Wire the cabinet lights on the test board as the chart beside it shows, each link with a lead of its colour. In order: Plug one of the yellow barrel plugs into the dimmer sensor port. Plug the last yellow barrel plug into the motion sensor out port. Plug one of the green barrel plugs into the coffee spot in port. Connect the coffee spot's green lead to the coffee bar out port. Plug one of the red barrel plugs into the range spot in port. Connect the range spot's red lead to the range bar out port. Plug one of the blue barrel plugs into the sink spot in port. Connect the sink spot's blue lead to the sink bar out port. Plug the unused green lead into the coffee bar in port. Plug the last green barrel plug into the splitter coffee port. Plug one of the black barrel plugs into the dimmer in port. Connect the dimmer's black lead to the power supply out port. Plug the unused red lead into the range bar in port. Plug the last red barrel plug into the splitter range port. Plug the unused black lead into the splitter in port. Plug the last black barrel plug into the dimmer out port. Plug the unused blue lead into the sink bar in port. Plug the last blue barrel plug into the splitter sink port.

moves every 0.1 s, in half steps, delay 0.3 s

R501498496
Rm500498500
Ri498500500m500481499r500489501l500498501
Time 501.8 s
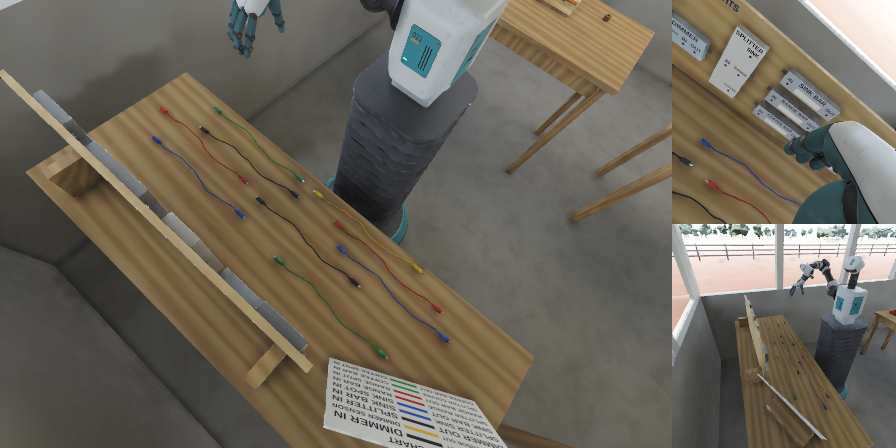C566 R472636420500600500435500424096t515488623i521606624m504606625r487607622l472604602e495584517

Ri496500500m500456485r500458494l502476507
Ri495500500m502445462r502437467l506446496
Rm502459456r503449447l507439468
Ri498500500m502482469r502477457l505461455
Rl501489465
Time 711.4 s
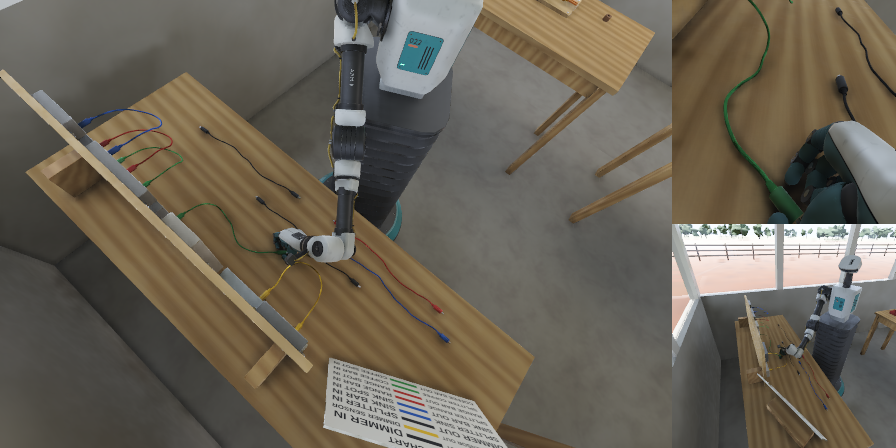C566 R481753326463590477446500584014t517526607i517567608m506544570r490541561l478539555e530686389

Rr500500501l500500502
Rr500500501l500500502
hold
hold
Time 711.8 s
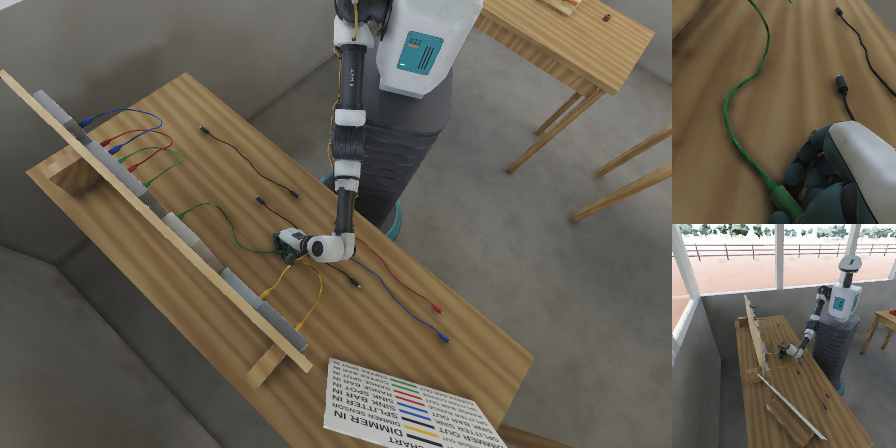C566 R481753326463590477446500584013t517527607i517567608m506544574r490540565l479539557e530686389

R501488502l500500501
R501480502
R498468501500498500500
R494458502500494500500
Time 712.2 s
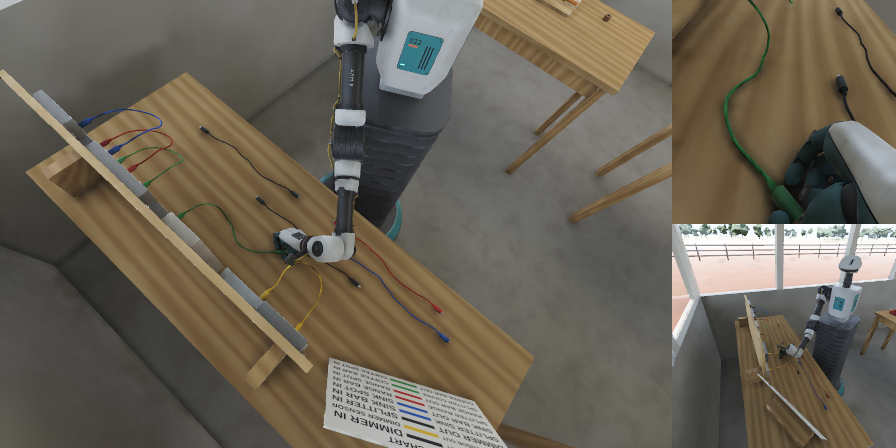C566 R481752326463590477446500584013t517527607i517567608m506544574r490540566l479539559e530686389

R487458506500486500500
R480460510500480500500
R470466513501472502500
R467474514499466502500
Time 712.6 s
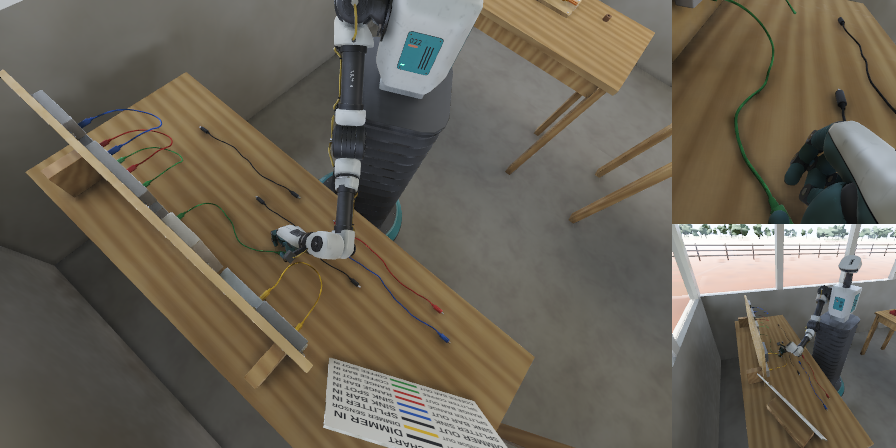C566 R479745326465590475442500581012t517527607i517567608m506544574r490540566l478539560e531690393

R469480515498462501500
R471482515500462500500
R477484515501462502500
R485488513501462502500
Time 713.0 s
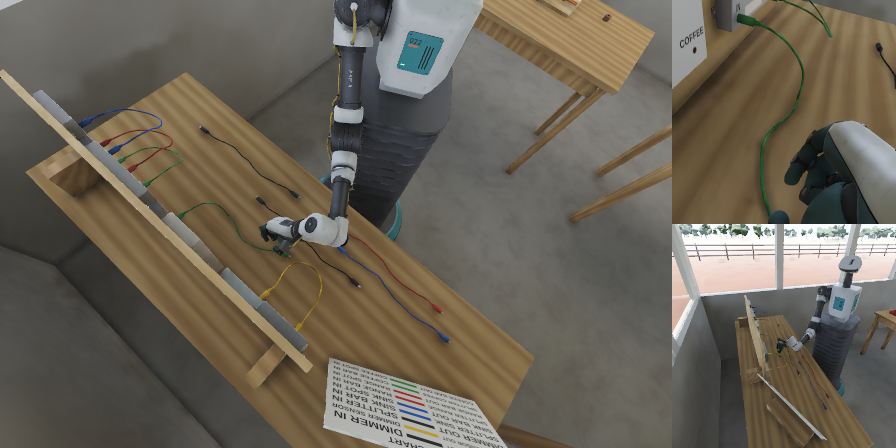C566 R473740329472590467424500565012t517527607i517567608m506544574r490540566l478539560e529698404

R489492512500462500500
R493496511500462500500
R495496510498462501500
R495496510498462501500
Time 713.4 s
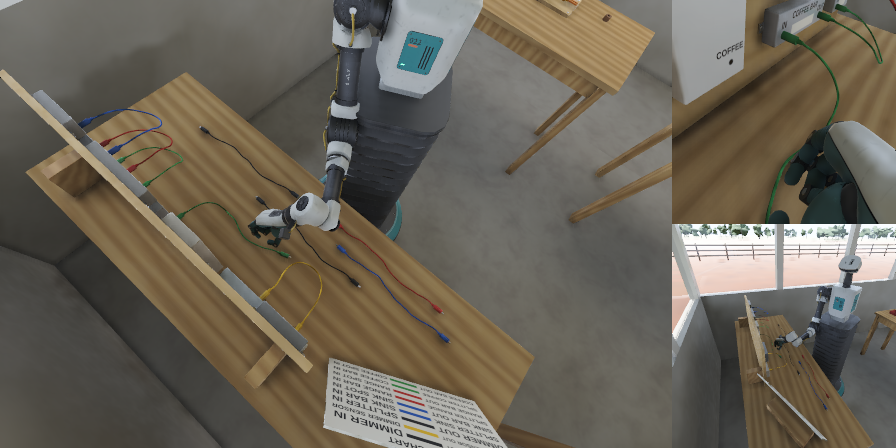C566 R469738331482590461409500541012t517527607i517567608m506544574r490540566l478539560e527704415

R495496510500464500500
R495496510500464500500
R496496507500462500500
R496496507500462500500
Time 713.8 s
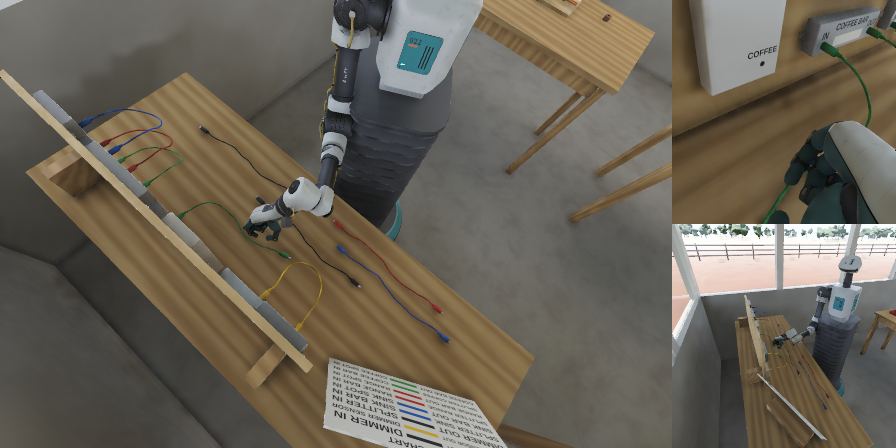C566 R468738333494590457401500513012t517527607i517567608m506544574r490540566l478539560e524707425

R499496504498462501500
R504496499498462501500
R507496496500462500500
R507498496500464500500
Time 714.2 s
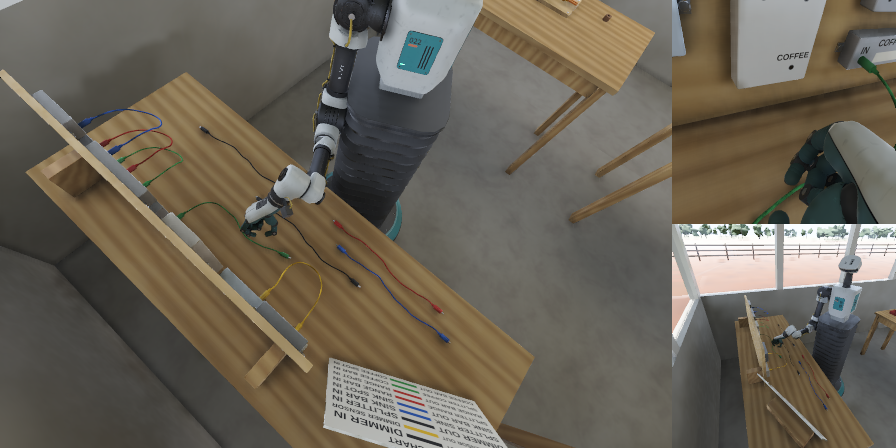C566 R467737334507590457401500485012t517527607i517567608m506544574r490540566l478539560e518709433

R507498496500464500500
R508496493500462500500
R508496493500462500500
R509498495500462500500
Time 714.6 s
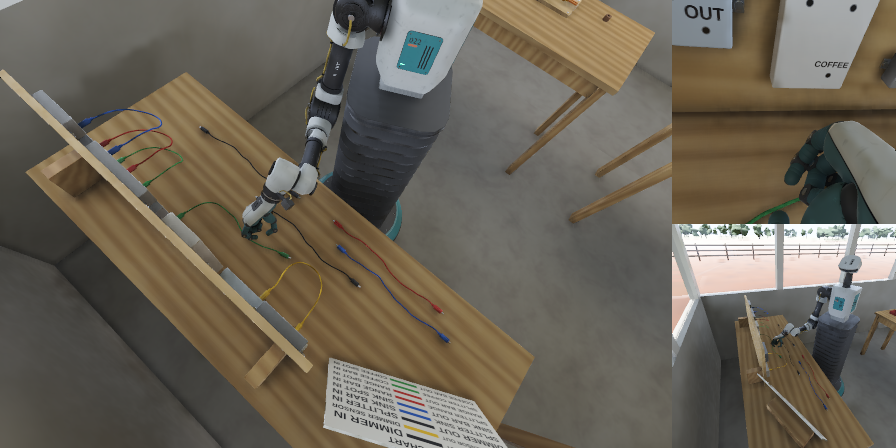C566 R469738334518590461409500458012t517527607i517567608m506544574r490540566l478539560e512709437

R509498495500462500500
R508496493500462500500
R506496492500462500500
R508496493500462500500
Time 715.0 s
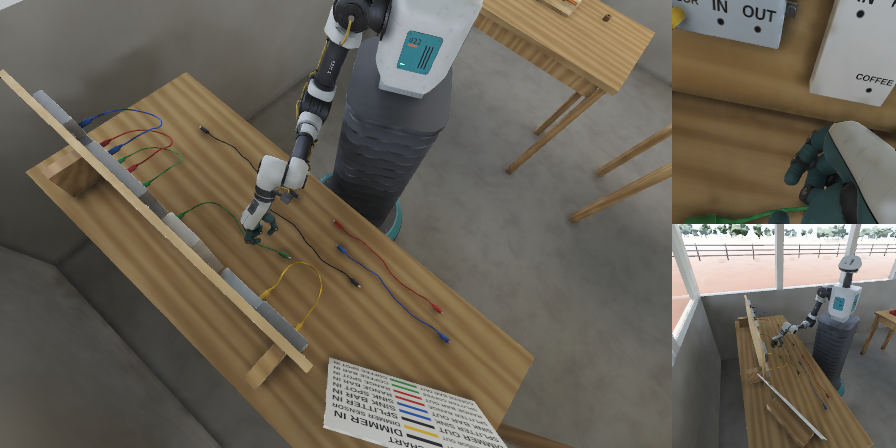C566 R471738332529590468425500434012t517527607i517567608m506544574r490540566l478539560e504707439

R508498493500464500500
R508498493500464500500
R508496493499462498500
R510496493500462500500
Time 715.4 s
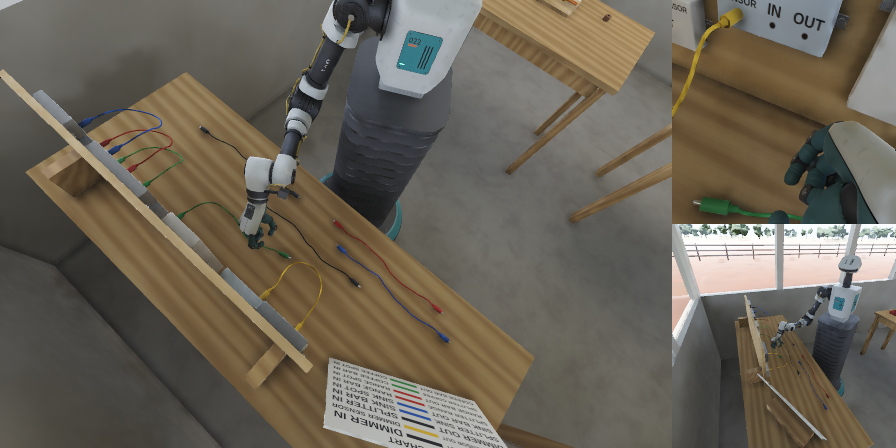C566 R472738331536590477447500415012t517527607i517567608m506544574r490540566l478539560e496704438

R510498493500462500500
R510498493500464500500
R508496493498466501500
R509496495500470500500
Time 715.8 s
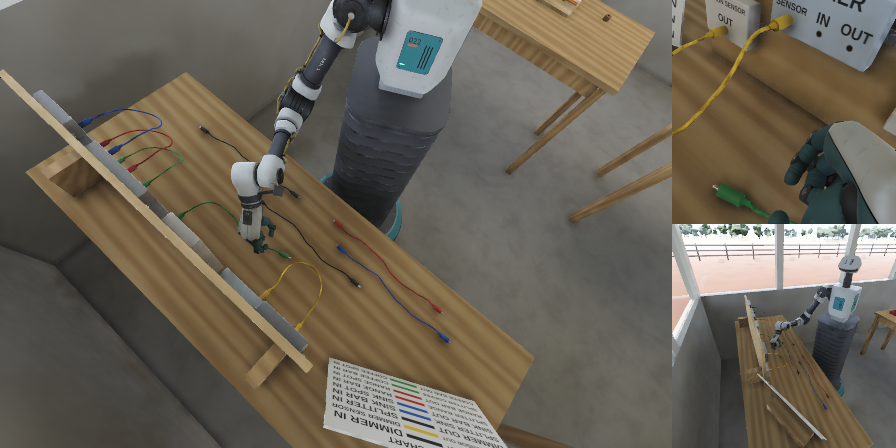C566 R474738330542590489473500404012t517527607i517567608m506544574r490540566l478539560e490701434

R506496498500478500500
R504496499500488500500
R504496499500494500500
hold
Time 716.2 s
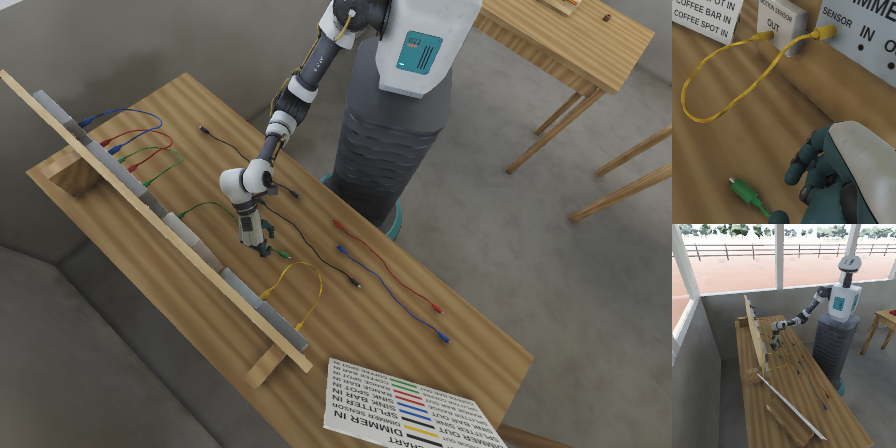C566 R476738329543590498495500400012t517527607i517567608m506544574r490540566l478539560e487698428

hold
hold
R504500501500504500500
R508504498500510500500
R515510495500516500500
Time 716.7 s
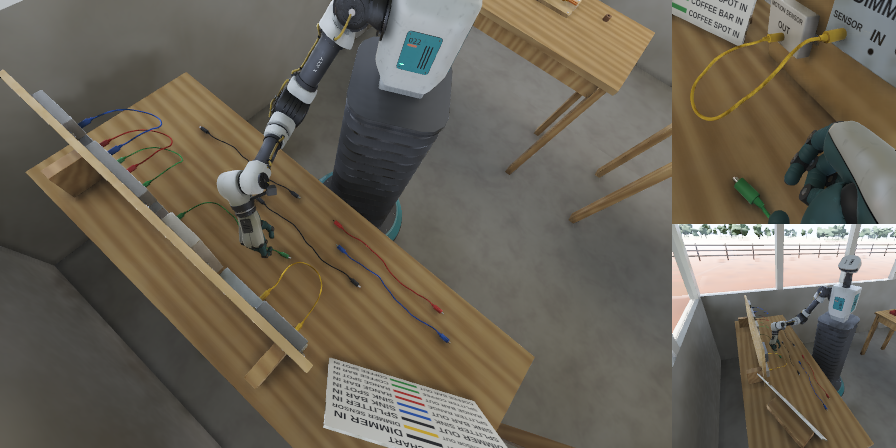C566 R476738329543590499497500400012t517527607i517567608m506544574r490540566l478539560e487697427

R523516493500524500500
R528520490500532500500
R530524489500534500500
R530524489498532501500
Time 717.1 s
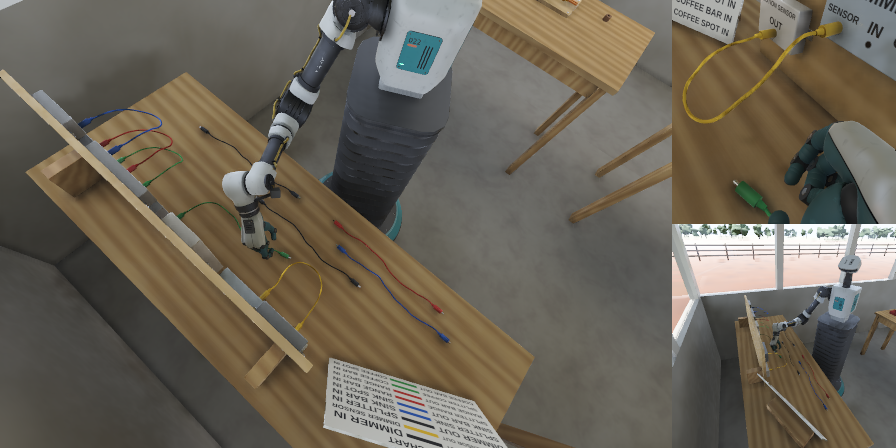C566 R478741327543590494486500401012t517527607i517567608m506544574r490540566l478539560e491700428

R526526490498528501500
R519528492500520500500
R512530497500512500500
R506526498501506502500
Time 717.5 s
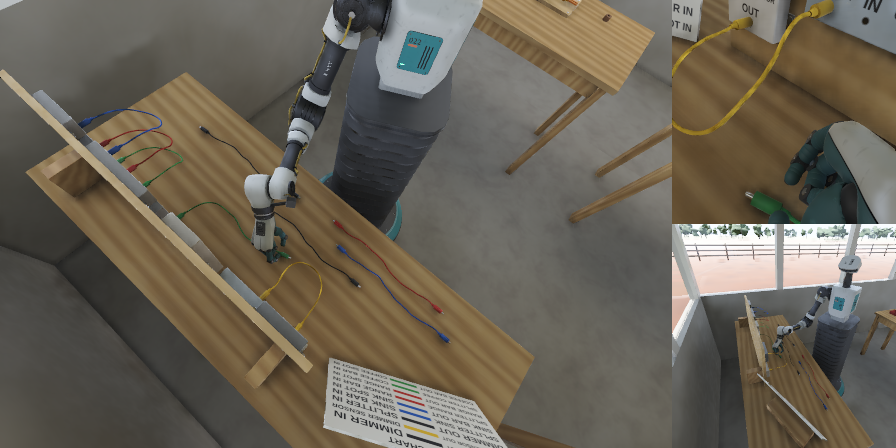C566 R484746324541590483463500407012t517527607i517567608m506544574r490540566l478539560e503705430

R502522501
R502514501
R502508501
hold
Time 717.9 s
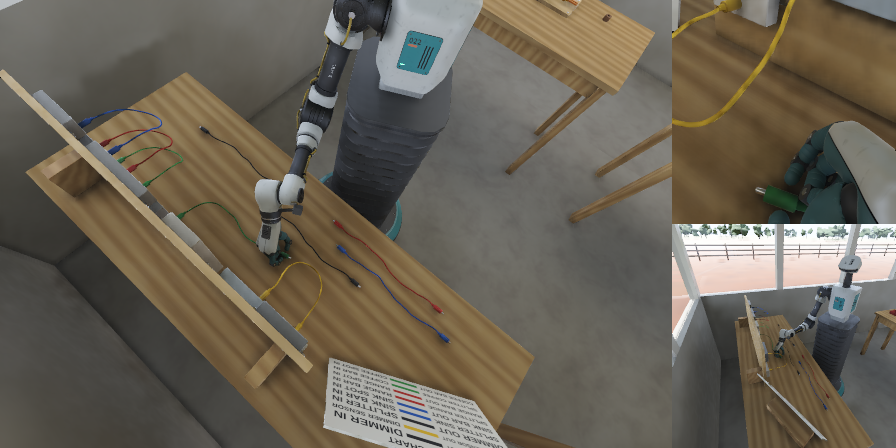C566 R485753324539590481457500409012t517527607i517567608m506544574r490540566l478539560e507706429

hold
Rt500505500i501495500
hold
Ri501495500
Ri500495500
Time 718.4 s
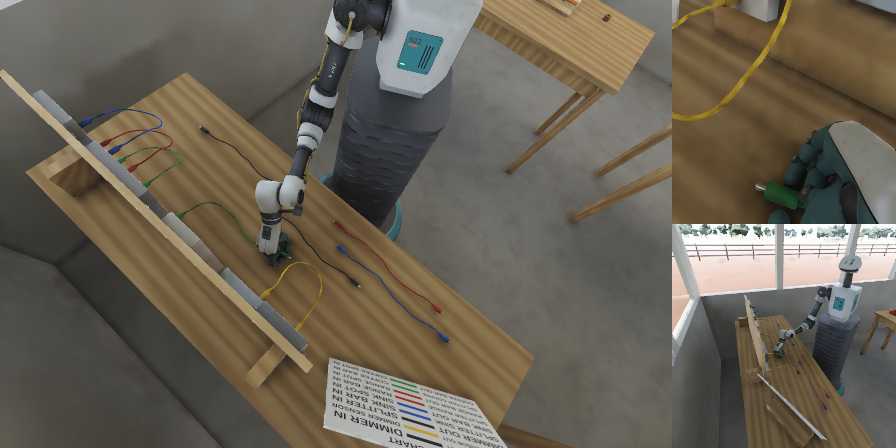C566 R485753324539590481457499409012t518527606i517566608m506544574r490540566l478539560e507706429

Ri500495500
Rt499502500i500495500
Rt499501500i500499500
Rt500502498i501497498r500500499l501500499
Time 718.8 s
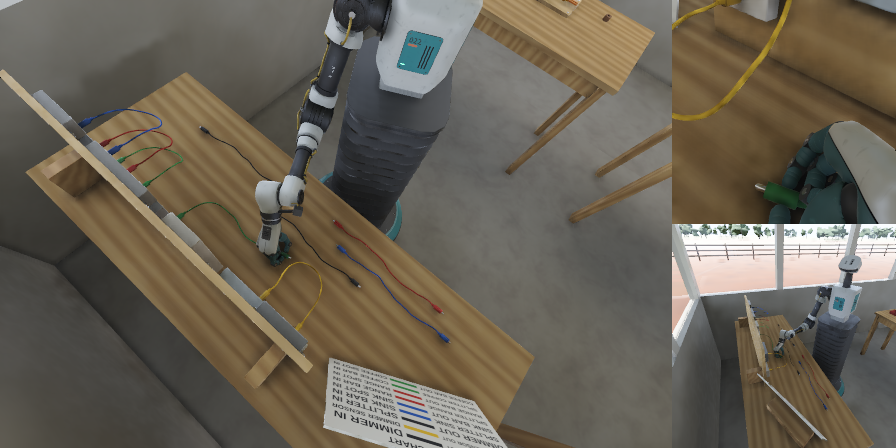C566 R485753324539590481457499410005t518532606i518560608m506544574r490540566l478539560e507706429

Rt500506497i501494496m500500497r500500497l501500497
Rt501508496i502492495
Ri501492496m500500497r500500497l501500497
Rt500508497i501491497m500500497r500500497l501500497
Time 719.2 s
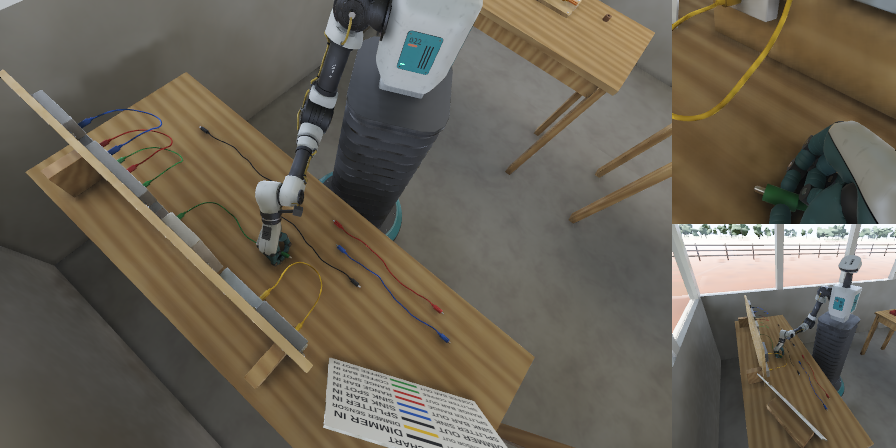C566 R485754324539590481457499410003t518533606i519558607m506544574r490540566l479539559e507706429

Rm500500497r500500497
Rm500500497r500500497l500500498
Rm500500497r500500497l500500498
R502500501
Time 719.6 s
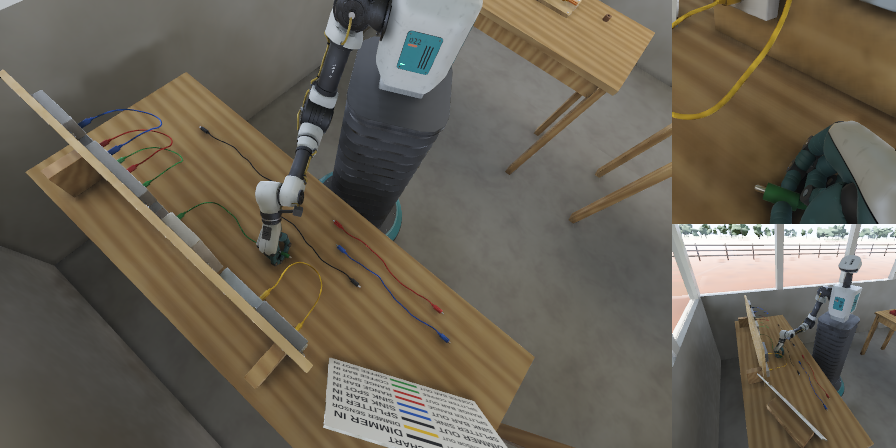C566 R485754324539590481457499410001t518534605i519557607m506544569r490540562l480539555e507706429

R502492501499502498500m500500497r500501497l500501498
R502480501
R502458501499504498500t501506497i502493496m500501497
R501440502499506498500t501504498i501495497r499501499l500501499
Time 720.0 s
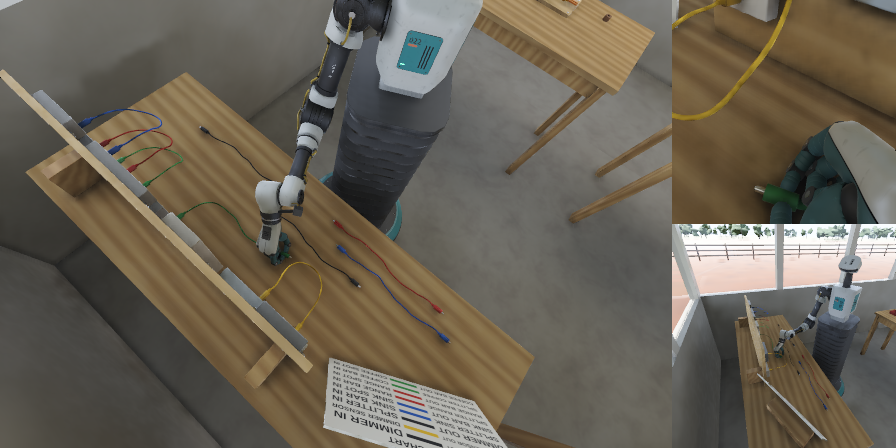C566 R485753324539590481457499410001t518534606i518557608m507544566r491540559l479539553e507706429

R499432502501512496500t501502499i501496498
R495436504503516495500r499502499l500501500
R488452508507520494500m500500501l500501500
R482468509510526493500t500503498
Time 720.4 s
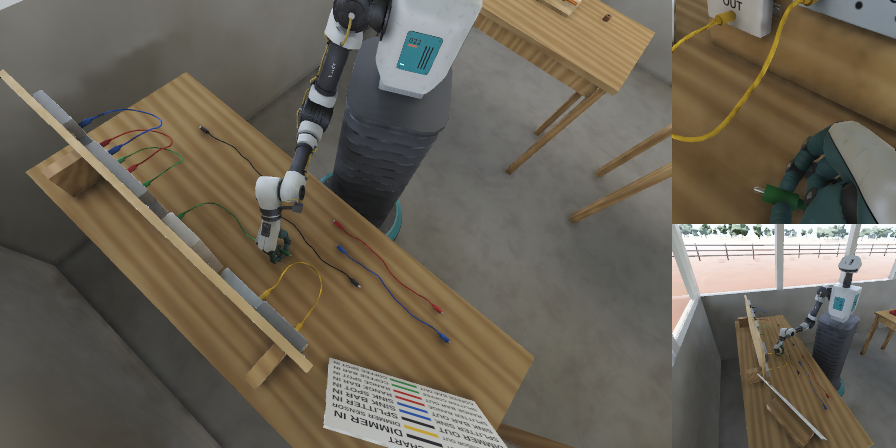C566 R485744324540589479453500412002t518534606i519557608m507545563r490541557l479540551e506706431

R476482511512530492500
R474490512514532492500
R474492512514532490500
R475494514514532490500
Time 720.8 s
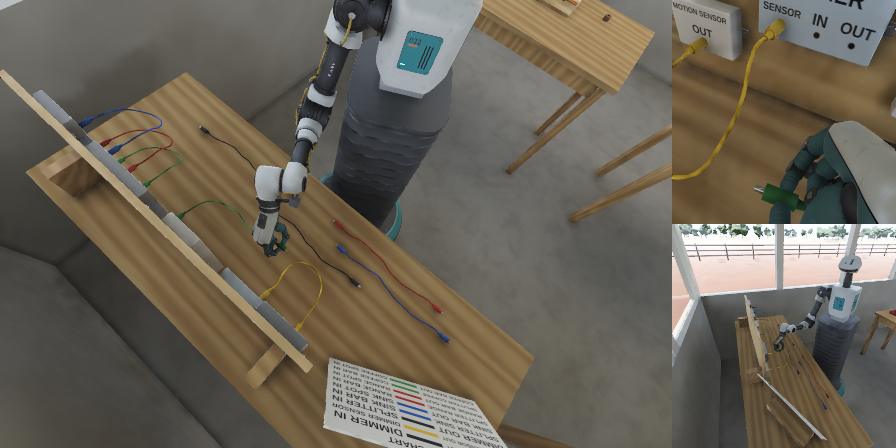C566 R482736326541588477439507421002t519534606i519558608m507545564r490543556l478542551e506706430

R475494514514532490500
R475494514513532488500
R473494514511532486500
R473494514511532486500
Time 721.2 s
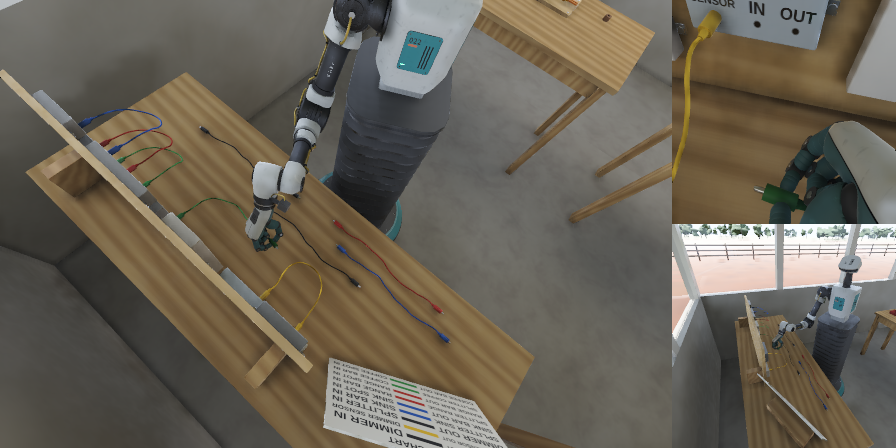C566 R476735328542587476423520440002t518534606i519558608m507545564r490543556l478542551e504705429

R473494514511532486500
R475494514508530485500
R475492514506530486500
R475494516506532486500
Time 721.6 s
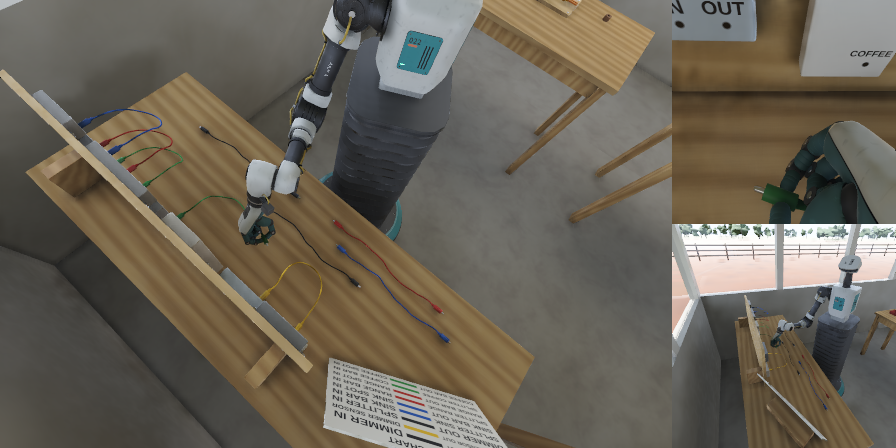C566 R469734331545585472413533462002t518534606i519558608m506545564r490543556l478542551e500703427

R475494516506532484500
R475494516504530484500
R473494516504532484500
R473494516503532482500
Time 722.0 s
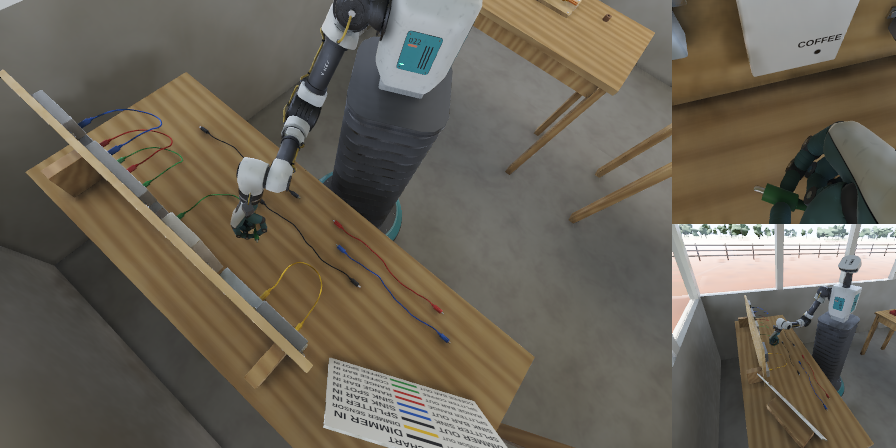C566 R464733334547581465412544485002t518534606i519558608m507545564r490543556l478542551e494702428

R473494516501530483500
R473494516499530484500
R475494516497532484500
R477492513497532484500
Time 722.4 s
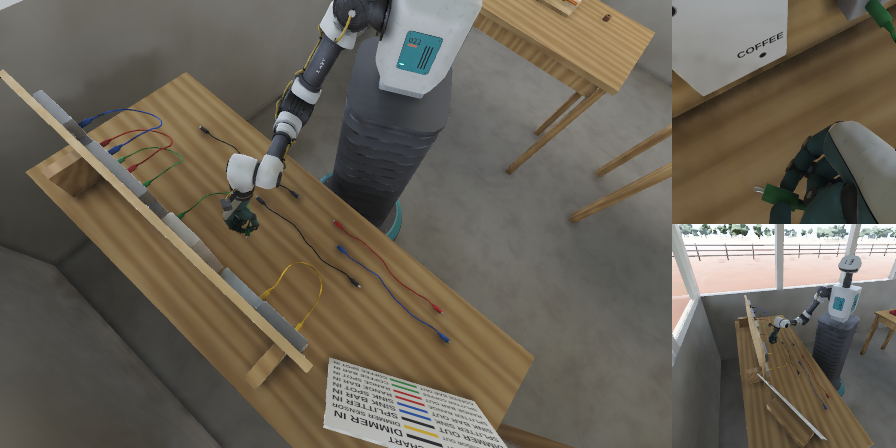C566 R457732337547576456417556507002t518534606i519558608m507545564r490543556l478542551e488699430

R476494511497532484500
R475496507496530487500
R476496497497532490500
R475496485498534494500
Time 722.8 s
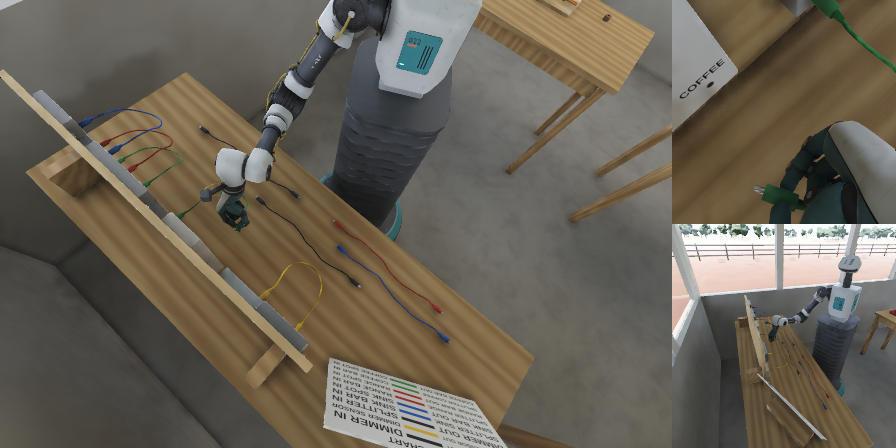C566 R451731339544569443429566525002t518534606i519558608m507545564r490543556l478542551e482696434

R479496477499532498500
R482496476498528501500
R488496481498520501500
R495496489500512500500
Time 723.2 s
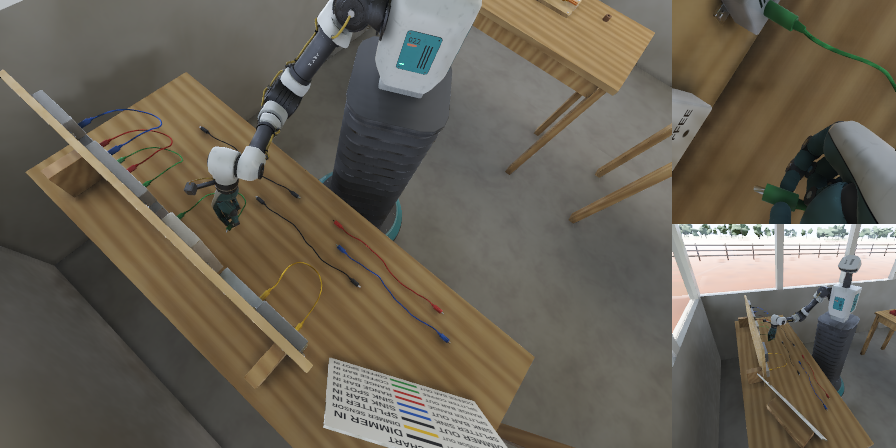C566 R445731337534566432441571539002t518534606i519558608m507545564r490543556l478542551e482695431

R497496497501506502500
hold
hold
hold
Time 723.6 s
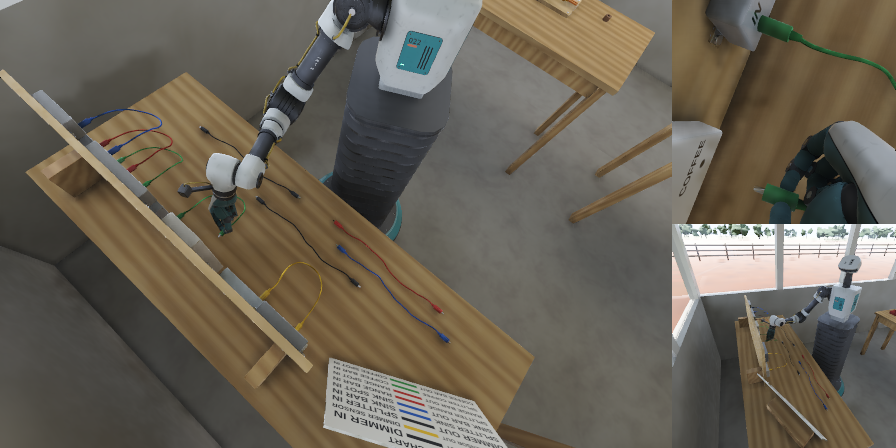C566 R442731333524565428447571546002t518534606i519558608m507545564r490543556l478542551e483695427

R501496498
R495496491500502500500
R489496483
R482498476502504499500i501495497m500500499
R479496473502506499500
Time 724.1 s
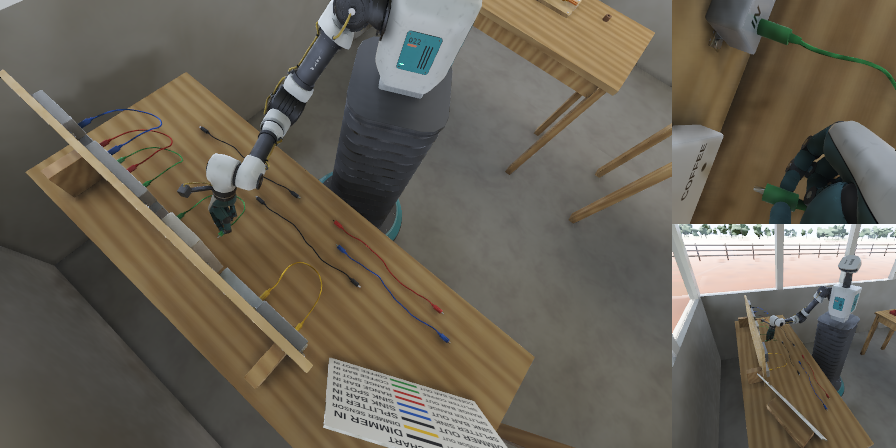C566 R442731333524565428446570546002t518534606i519558608m507545564r490543556l478542551e484695425

R481496472501506498500
R485496477
R487494485502502499500
R491494490502502499500
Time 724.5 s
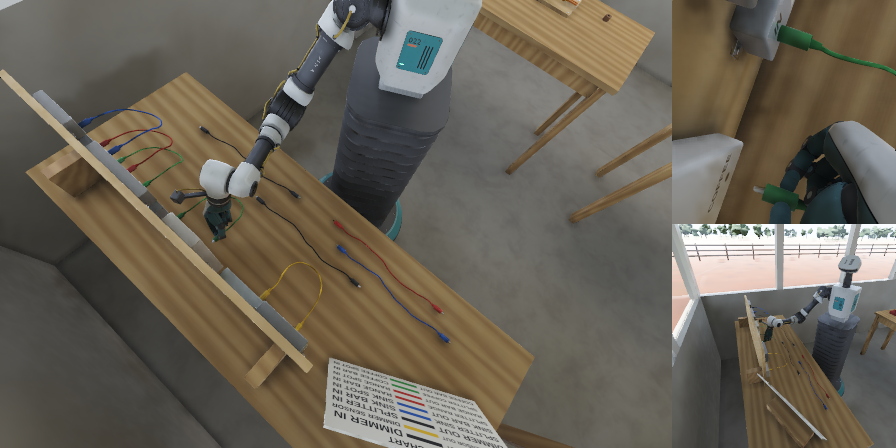C566 R437731327522566428449571549002t518534606i519557608m507545563r490543556l478542551e484692417

R495496491
R498496494500502500500
R497494497t501504498i501494497
Rt501505498i501493496
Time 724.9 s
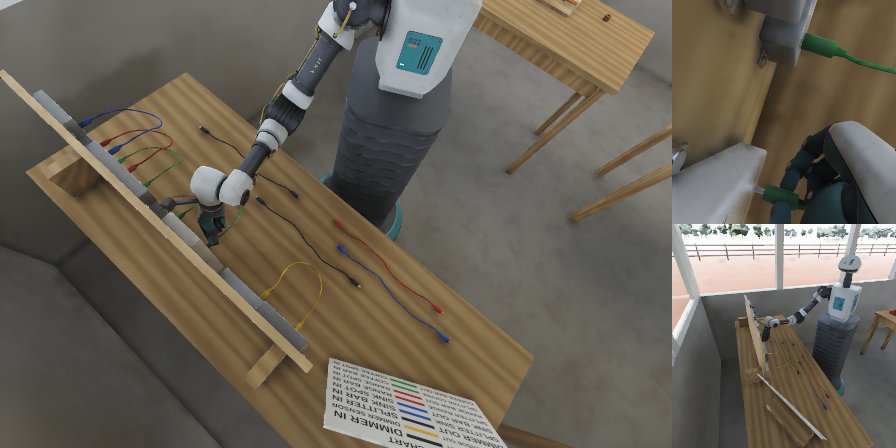C566 R434731324522566429451571551002t518534606i519557608m507545563r490543556l478542551e484689412

R499496498t501506497i501492495
Rt501507497i501491495
Rt502509496i502490495
hold
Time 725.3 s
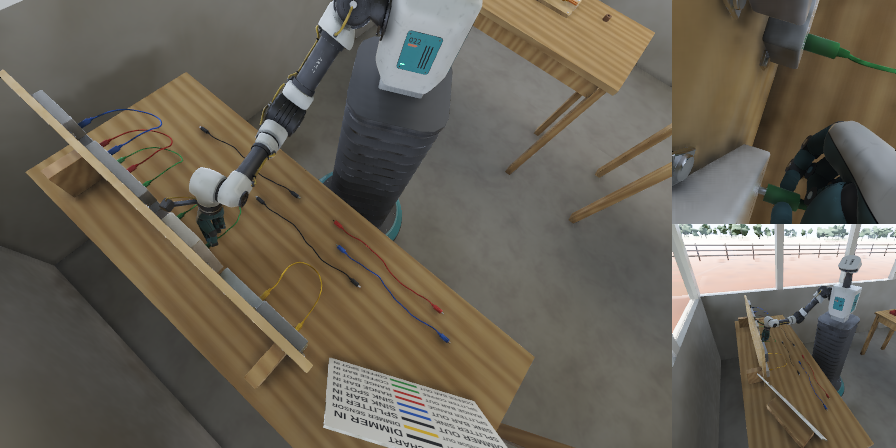C566 R434731323521566428451571551002t518534606i519557608m507545563r490543556l478542551e484689411

hold
R499494496502502499500t503516492i503484490m500500501
R498494494t504521487i505480485
R495492491503506497500t504522486i504479485
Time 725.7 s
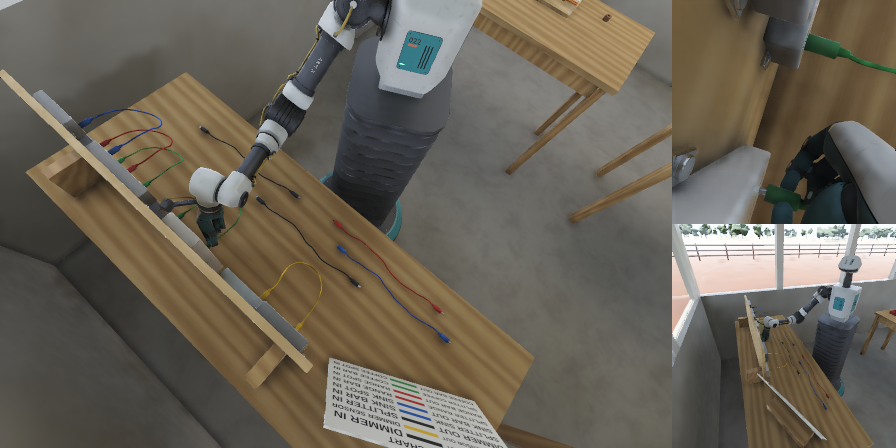C566 R434731323521566428451571551002t517534606i519557607m507545563r490543556l478542551e484689411

R490492486505508496500t504523486i505478485m500500499
R489492484505508496500
R491492484505506496500
R492492486503504497500
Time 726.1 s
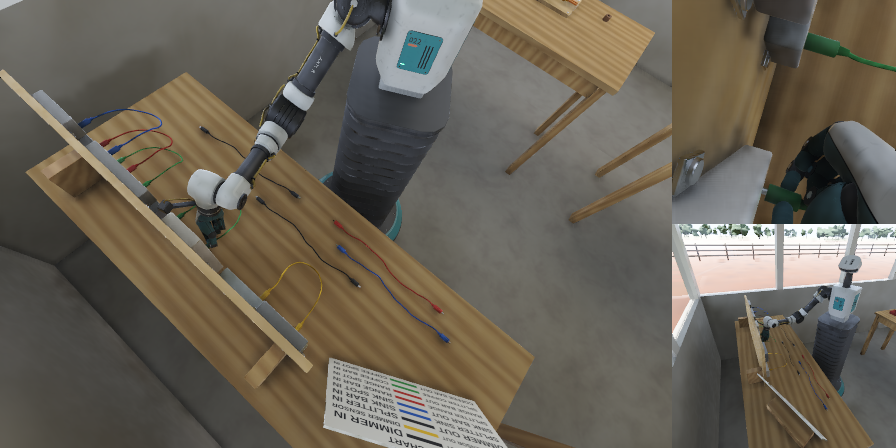C566 R433731322520568430455570555001t517535606i519557607m507545563r490543556l478542551e484686407

R494494485
hold
hold
R497494490495496504500
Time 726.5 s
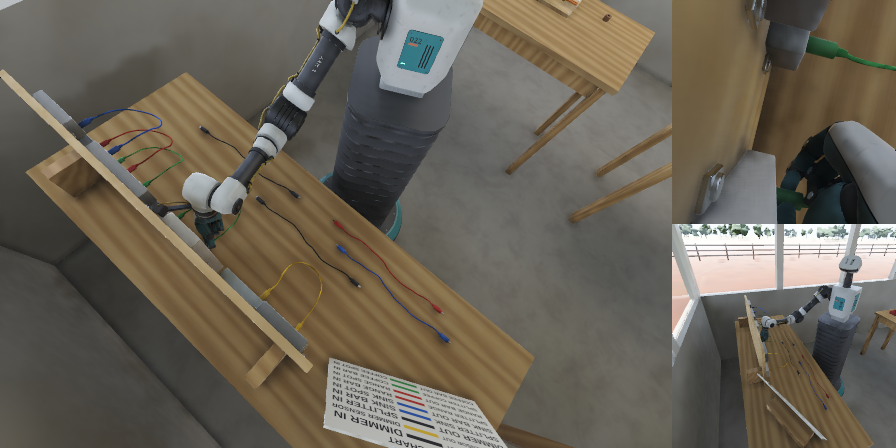C566 R432731322519570431458569559001t514535605i518557607m507545563r490543556l478542551e484684403

R501496496492492507500
R502496501492488507500
R506496505492488507500
R506496505493492506500
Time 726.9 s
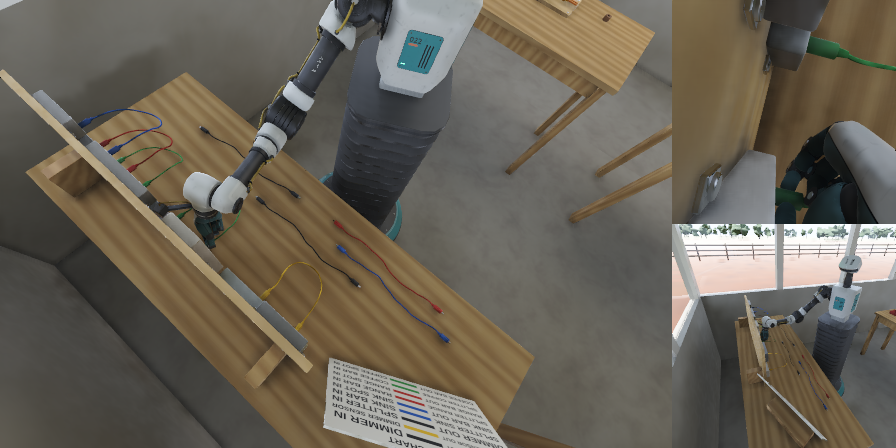C566 R432731322519568430455570556001t515535606i519557607m507545563r490543556l478542551e484686406

R506496505497496503500t504523485
R506496505t502519488i504482488r500501499
Rt501515491i503485491m500501499l500501499
Rt501517490i503484490
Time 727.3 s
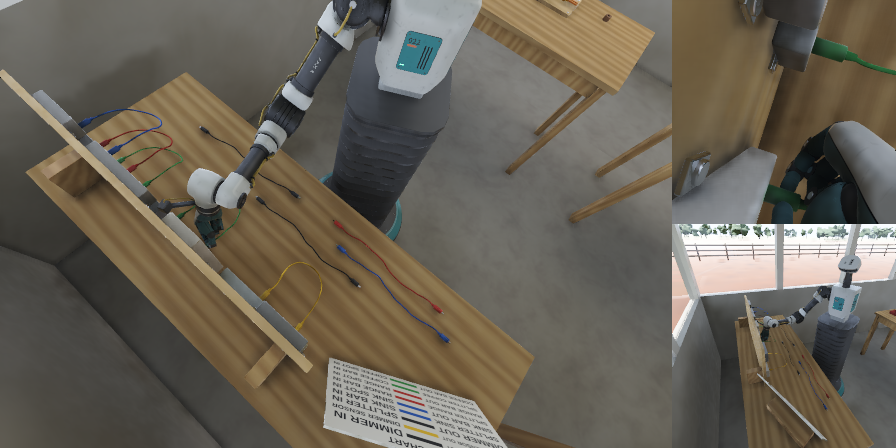C566 R433731322521566428450570550001t517535606i519556608m507545563r490543556l478542551e484688411

Rt502519488i504482488
Rt502522485i504479485m500500501
R502496501t502523484i504478484l501499501
R502496499t502518489i504483489
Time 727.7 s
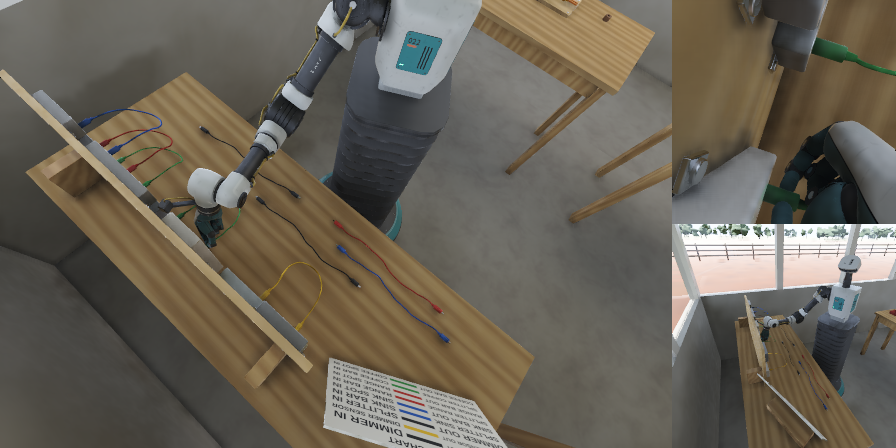C566 R433731322521566428450571550001t517535606i519557608m507546562r490544555l478543550e484688411

Rt501506497i501493497m500500499l500501500
Rt500499500i500501500l500501499
Rt500496501i500503500
Rt500495501i500504500
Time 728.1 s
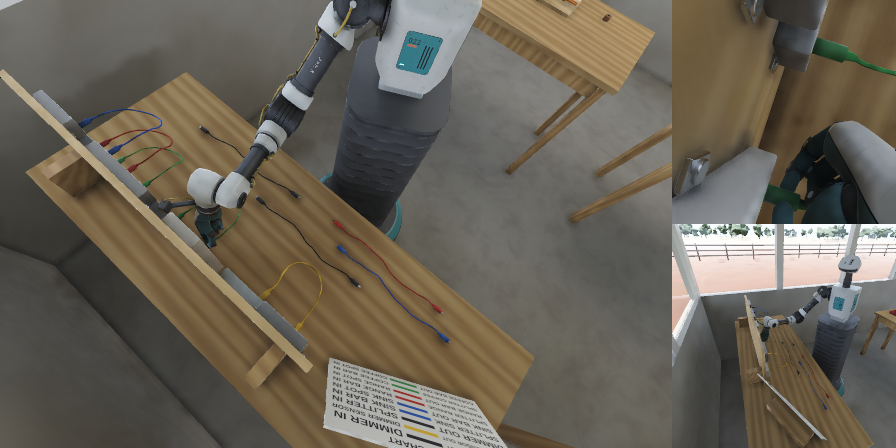C566 R433731322521566428450571550001t517535606i518557608m506545562r490544555l478542551e484688410

Rt500491501i499509499m500499505r500498504l500498503
Rt500494500i499509499r500496505l500498504
Rt500499499i499505500m500498508r500498505l501497506
Rm500499507l501499503
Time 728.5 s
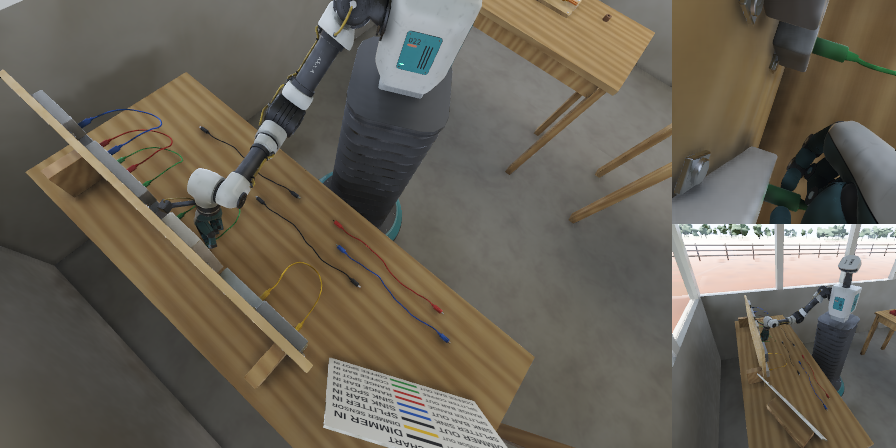C566 R433731322521566428450571550010t517529607i518562608m507545563r490543556l478542550e484688410

R500492506i500499500m500500506r500500502l501498503
R499488511i500499500m500500504r500500502l501499503
R500480521501498502500r500500502
R502472529501496502500r500500502
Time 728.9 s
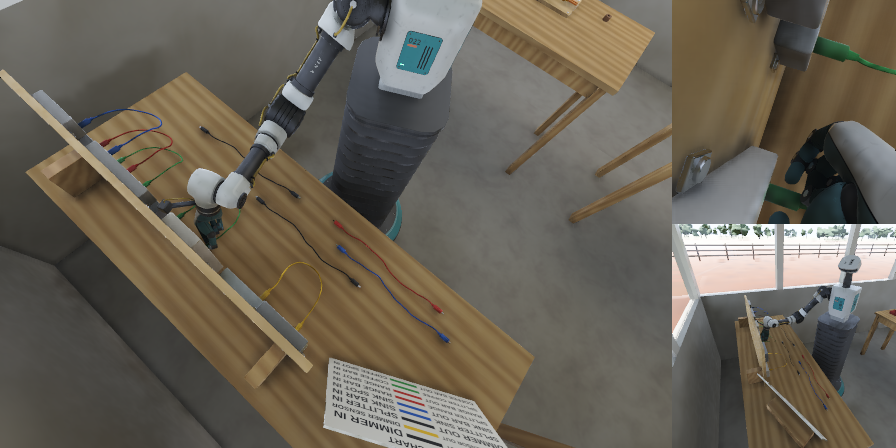C566 R433731322521566428450571550013t517527606i517567608m507543572r490541561l478540556e483688411

R508462533502492506500r500500502l500500502
R517456537504486507500r500500502
R529454535507480510500r500500502
R539454534506474515500
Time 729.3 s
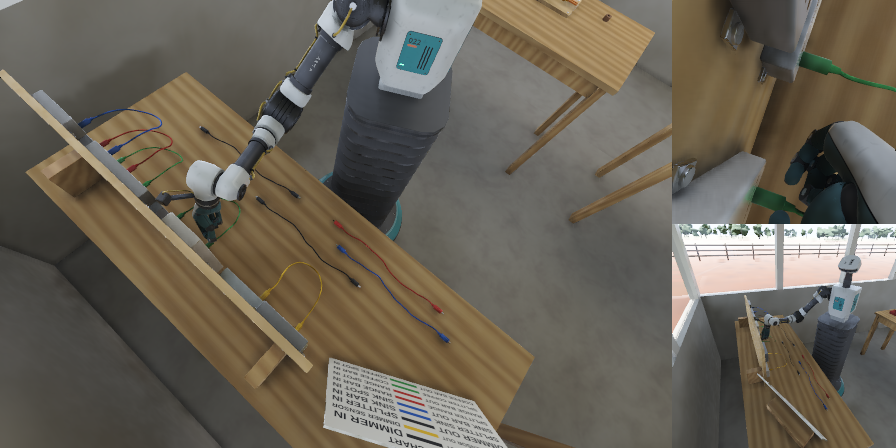C566 R433726328522567429446569549012t517528606i517567608m507543574r490540564l479539559e481690417

R544460535505472517500
R544468535506472519500
R544484535506472519500
R546500534503472518500
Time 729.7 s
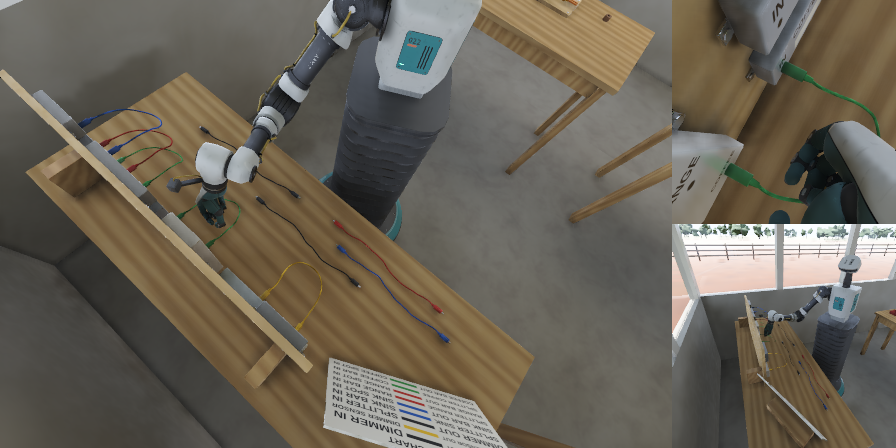C566 R440717336526573437432560541012t517528606i517567608m507543574r490540566l479539560e480692425

R545518533503472518500
R543530533501472518500
R540532530499474517500
R535526527498476513500
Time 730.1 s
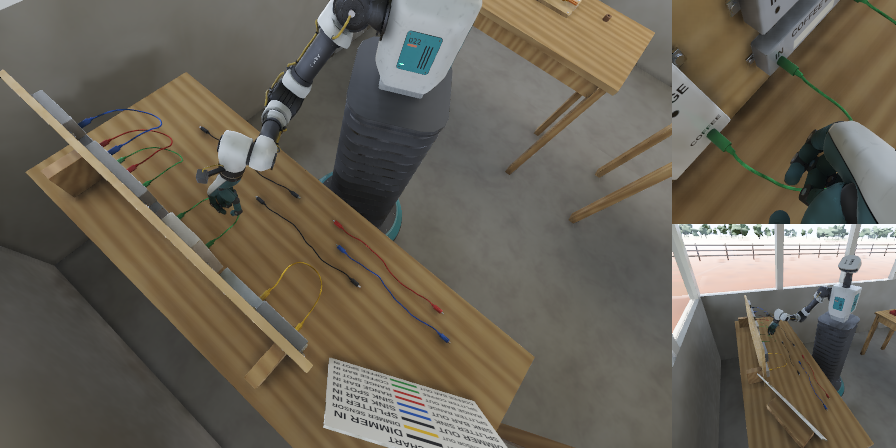C566 R449717343528579445417548527012t517528606i517567608m507543574r490540566l479539560e483697434

R527518519498484509500
R515510510500490506500
R507504504
hold
